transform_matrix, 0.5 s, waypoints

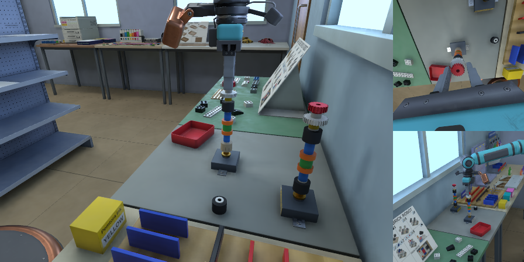R 647 406 221, 0 0 -100, 8 -100 0, 38. Camera 725 -127 351, -26 87 -43, 96 28 -2
matrix: 0.997 0.082 -0.002 0.647 0.082 -0.997 0.001 0.406 -0.001 -0.001 -1.000 0.221; gripper: 0.038

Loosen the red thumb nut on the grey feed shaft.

matrix: 0.396 -0.918 -0.001 0.646 -0.918 -0.396 0.000 0.407 -0.001 0.001 -1.000 0.220
